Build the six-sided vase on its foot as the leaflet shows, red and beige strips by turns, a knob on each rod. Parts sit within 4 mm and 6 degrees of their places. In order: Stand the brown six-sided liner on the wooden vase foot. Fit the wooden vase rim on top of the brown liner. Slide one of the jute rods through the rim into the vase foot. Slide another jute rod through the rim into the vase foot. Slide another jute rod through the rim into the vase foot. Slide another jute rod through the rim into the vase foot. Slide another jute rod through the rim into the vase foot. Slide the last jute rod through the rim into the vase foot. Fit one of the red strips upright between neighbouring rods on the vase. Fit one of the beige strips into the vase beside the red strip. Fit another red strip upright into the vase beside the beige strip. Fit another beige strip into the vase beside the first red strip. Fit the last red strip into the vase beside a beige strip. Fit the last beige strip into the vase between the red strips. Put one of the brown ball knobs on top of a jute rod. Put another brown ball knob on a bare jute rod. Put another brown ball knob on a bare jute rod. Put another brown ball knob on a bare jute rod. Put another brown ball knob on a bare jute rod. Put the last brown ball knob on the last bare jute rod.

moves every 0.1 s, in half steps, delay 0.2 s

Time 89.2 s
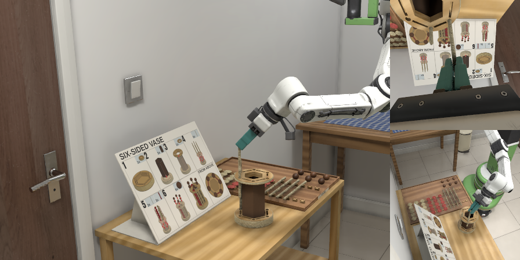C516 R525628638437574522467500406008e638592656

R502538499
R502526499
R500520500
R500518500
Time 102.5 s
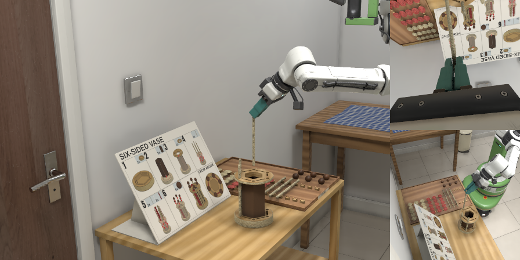C516 R537604655445575537444500417008e651574644

R501512502
R501518502
R500518500
R500522500
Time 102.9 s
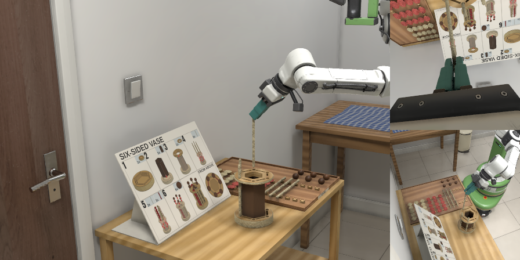C516 R537606656445575537444500417008e651576644

R500530500
R500548500e504522507
R500566500e504530511
R502578499e503538516
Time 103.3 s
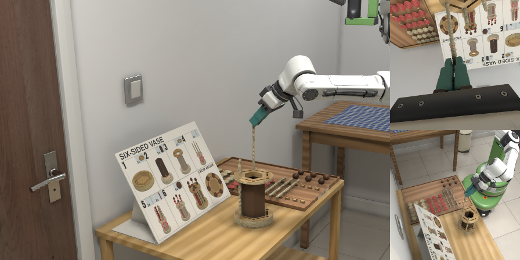C516 R537613655445574537444500417008e651579645

R501584502e502542518
R501582502
R500572500
R500552500
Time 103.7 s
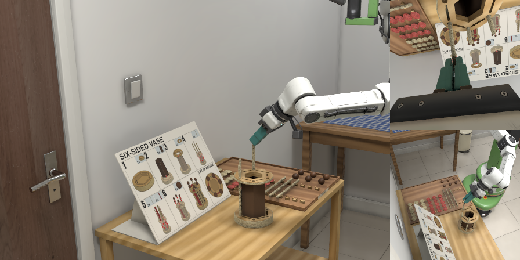C516 R537629656445574538444500417008e651586648

R500538500
R502526499
R502522499
R502518499
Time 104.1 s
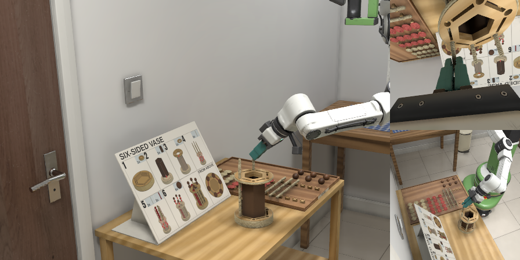C516 R537640656445574538444500417008e650593652

R500516500
hold
hold
hold
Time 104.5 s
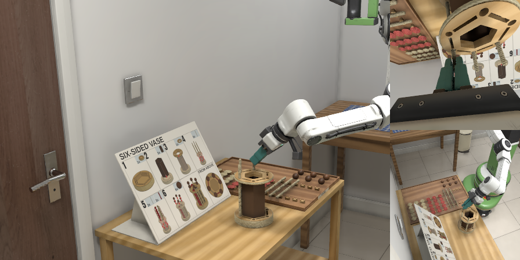C516 R538643656445575537444500417008e650594653

R500500500500500500512
hold
hold
hold
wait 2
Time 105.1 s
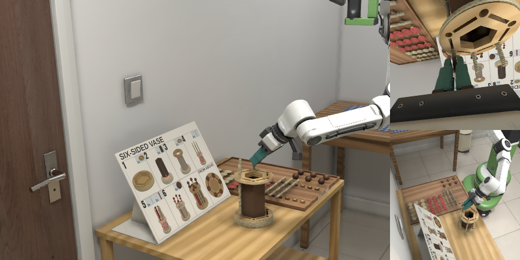C516 R538643655445575537444500417019e650594653

R505492496
R516478490e517488488
R530464488497502499500e532480481
R542454494491506499497e540474476
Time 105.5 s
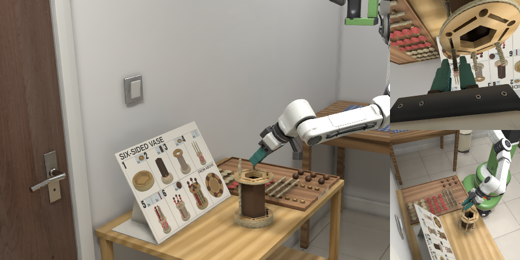C516 R539641655445575537444500417020e652593652

R544462512484514497500e538474476
R536482537477520495500e525474481
R527498554473524494500
R524502559473524494500
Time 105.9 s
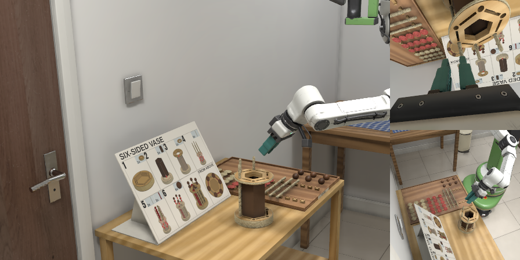C516 R547635657449580533437492423017e659588647

R526504559473524494500
R526508557472524493500
R527510554470524493500e490466489
R528514552471524495500e488466489
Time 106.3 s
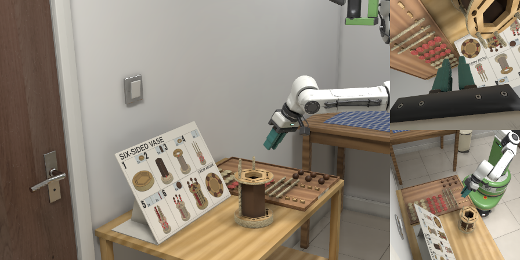C516 R553636670458588524424480438017e659583645

R531518549473524494500
R531524547472524493500
R532528544472524493500
R534530544471524495500
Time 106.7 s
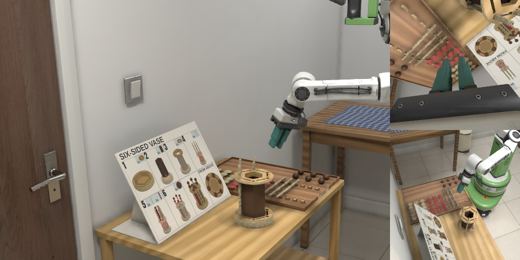C516 R559640680465593511414472458017e656577643

R536530543471524495500
R533530542472524493500
R533532542472524493500
R533532542471524495500
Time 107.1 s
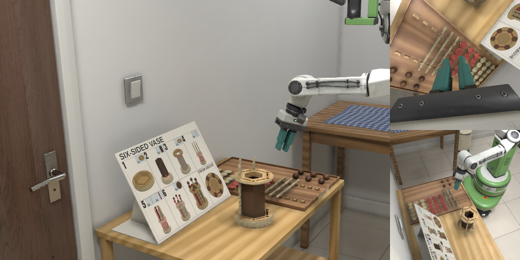C516 R566646689470595497407469481017e650575644

R533530542471524495500
R533530542470522493500
R533530542470522493500
R533530542473524494500
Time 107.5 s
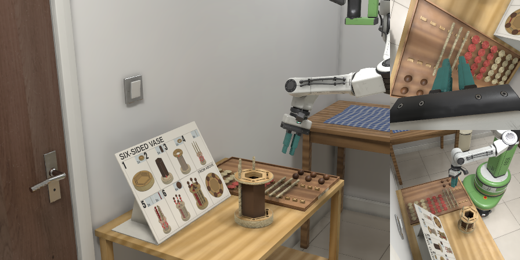C516 R573653698472594481404472504017e640574647

R533530542473524494500
R531530542470524493500
R531530542470524493500
R533530542471524495500
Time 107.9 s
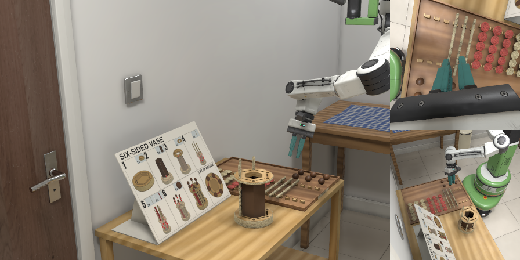C516 R580660707471590467406479526017e628577655

R534530544471522495500
R532530544471522495500
R529536541473522494500
R525542536477520493500
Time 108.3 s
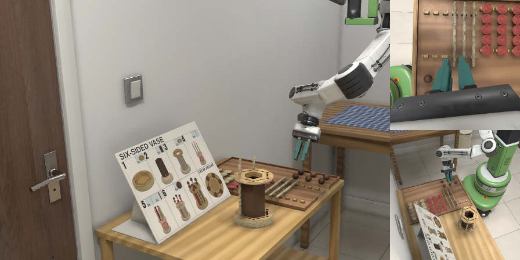C516 R587667716467582454412490546017e615583668

R520542527484514495500
R511536515491508499500
R504524505496504499500
hold
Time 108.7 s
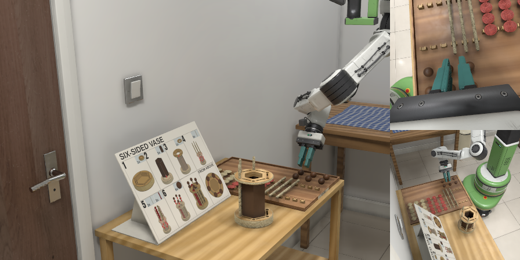C516 R591675722464577447417499556017e609590679

R500502500
hold
hold
R492504488495500504500
R483508476490500508500
